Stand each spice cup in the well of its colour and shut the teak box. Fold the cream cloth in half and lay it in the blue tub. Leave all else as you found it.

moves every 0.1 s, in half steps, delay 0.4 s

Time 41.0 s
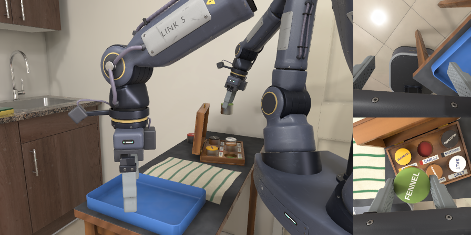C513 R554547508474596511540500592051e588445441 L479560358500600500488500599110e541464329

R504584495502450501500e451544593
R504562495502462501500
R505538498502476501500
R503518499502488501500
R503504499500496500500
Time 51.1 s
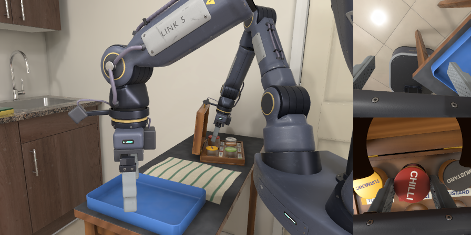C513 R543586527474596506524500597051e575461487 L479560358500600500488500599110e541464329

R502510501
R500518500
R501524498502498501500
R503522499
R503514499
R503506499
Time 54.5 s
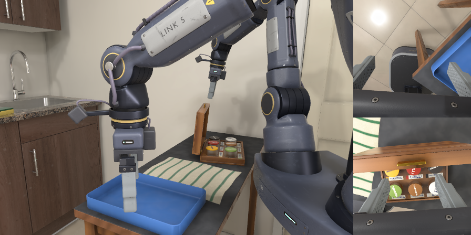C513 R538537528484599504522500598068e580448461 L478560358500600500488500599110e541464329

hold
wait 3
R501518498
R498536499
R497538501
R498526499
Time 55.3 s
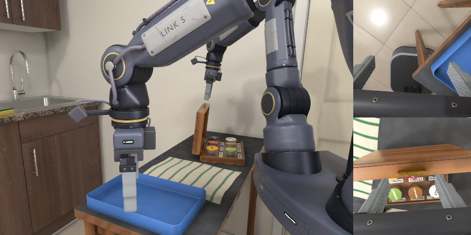C513 R535539529486599503522500598068e579449465 L479560358500600500488500599110e541464329

R501514498
hold
hold
hold
R501496498500500500479
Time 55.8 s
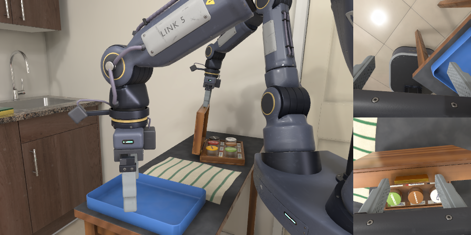C513 R534546529486599503522500598068e579451469 L479560358500600500488500599110e541464329

hold
hold
hold
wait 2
R514500496500500500496
R532502492
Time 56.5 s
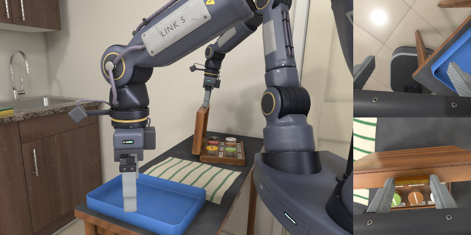C513 R533547529486599503522500598050e578451469 L479560358500600500488500599110e541464329

R555506488
R575512484
R588524480
R592534479
R594546480
R585556481
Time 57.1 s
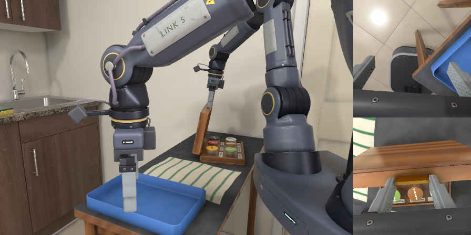C513 R539547528486599503522500598050e579449466 L479560358500600500488500599110e541464329

R581566482
R574574483
R562578486
R551578488
R539574490
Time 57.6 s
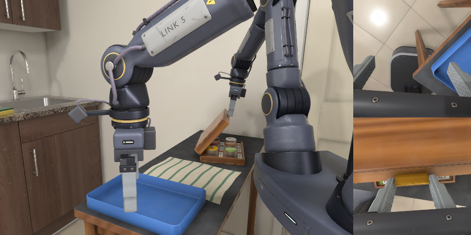C513 R562557522486599504522500598050e580448462 L479560358500600500488500599110e541464329

R528566493
R519554494
R514542496e514522539
R510532497
R507522498
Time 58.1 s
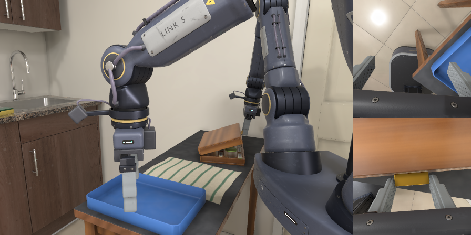C513 R577578519486599503522500598050e579454476 L479560358500600500488500599110e541464329

R505516498
R503510497
R503508499
R503508499
R503506499
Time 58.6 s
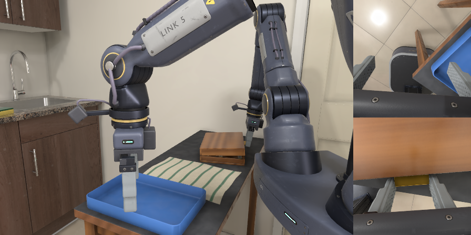C513 R580589518486599503522500598050e582460486 L479560358500600500488500599110e541464329

R503506499
R503504499
R503504499
R503504499
R503504499
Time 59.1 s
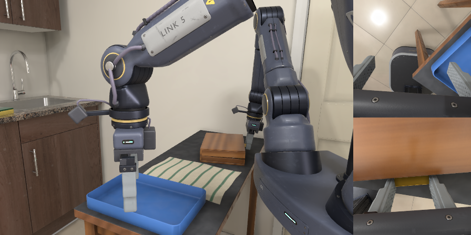C513 R581592518486599503522500598050e583461488 L479560358500600500488500599110e541464329

R503506499
hold
hold
R503500499
hold
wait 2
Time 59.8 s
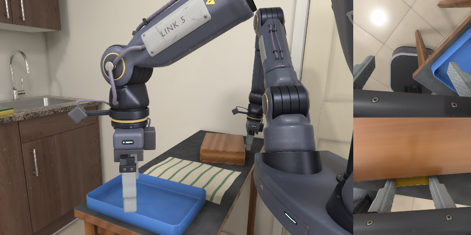C513 R581593518486599503522500598050e583462489 L479560358500600500488500599110e541464329

R503498499
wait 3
R503498499500500500514 L503500499500500500460
L503500499500500500460
L503498499500500500460
hold
hold
L503498499500500500467
hold
hold
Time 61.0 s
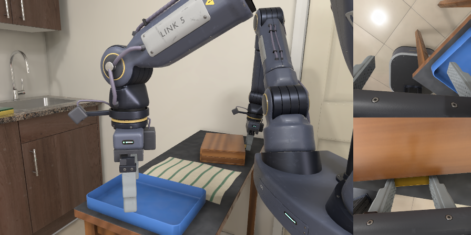C513 R581593518486599503522500598050e583462489 L479560358500600500488500599110e541464330

R505492498 L504502506502506501500
R515466495 L511510536502528501500
R522436493500498500500 L521516569500552500500
R508420488500494500500 L528522595499572502500
R485424482500484500500 L529526610499584502500
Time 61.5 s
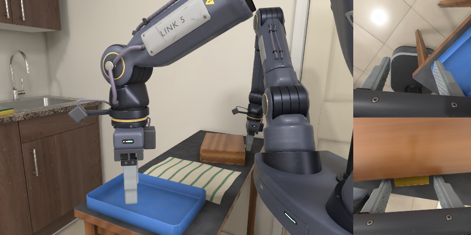C513 R581593518487599503522500598064e583462489 L479560359501600500488500599064e541464330

R449448465499464496500 L532526621500590500500
R418476450498448493500 L532522621500590500500
R398494441500436494500 L534522622502590501500
R391502436502430494500 L534522620502590501500
R389504436502428494500 L534522620500592500500
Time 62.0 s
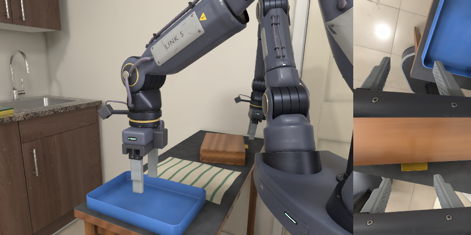C513 R582578516486599503516500599064e580453474 L484565378500600500539500592064e537467336

R389504436503430492500 L532520621500592500500
R390504438504432495500 L531520619502588501500
R393502442504434495500 L531520612502584501500
R406504448503440497500 L529520599502576501500
R427510460504454499500 L522520577502560501500
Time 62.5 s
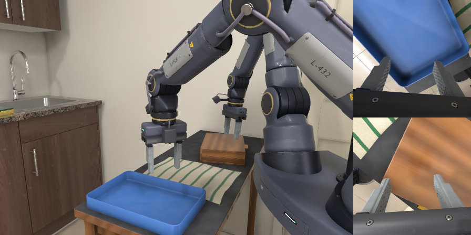C513 R555575501494600497459500591064e579450467 L492571411500600500595500532064e530476353

R451518470503468499500 L516526552502540501500
R472522482502482501500e475524534 L511528529500522500500
R490514492500492500500 L506516513
L503502503502502501500
R503498499
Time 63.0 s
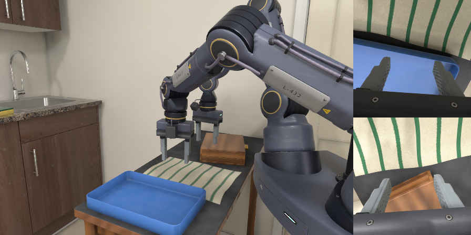C513 R529577488500600499417500556064e573454476 L500577439500600500592500461064e528489371

L501498496
R503504499499500502480 L501504498500500500480
R501524503499502502500 L499526504
R500548506500504500500 L499548508499502502500
R500564506 L499564510500504500500
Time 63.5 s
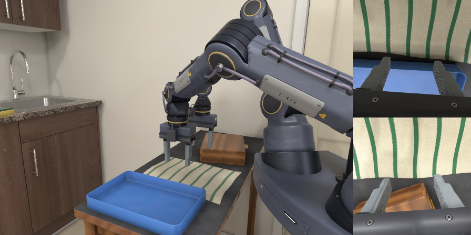C513 R525580486500600500412500548064e570458481 L501581443500600500588500452064e528493375

R501566504502502501500 L497566509500504500500
R501558503502502501500 L498560506
R502548501 L501548503
R502534501 L502534501
R503522499 L501522498
